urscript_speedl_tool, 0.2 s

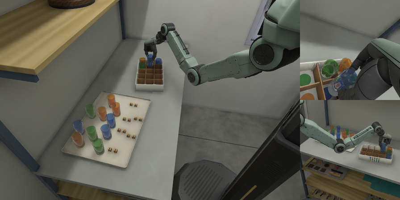R 10 674 1148, -1 100 0, -69 -1 73, 25, tips 21 25 149, 20 85 150, 8 54 75, -14 52 67. Base. Camera 817, 1 69 72, 100 -1 0

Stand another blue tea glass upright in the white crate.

speedl(in_tool([-0.003, -0.002, 0.160, 0.00, 0.00, 0.00]), a=5)
rq_move(233)
set_thumb([-0.005, -0.005, 0.000])
set_index([0.000, 0.000, 0.000])
set_middle([0.000, 0.000, 0.000])
set_ring([0.000, 0.000, 0.000])
set_base([0.000, 0.000, 0.00])
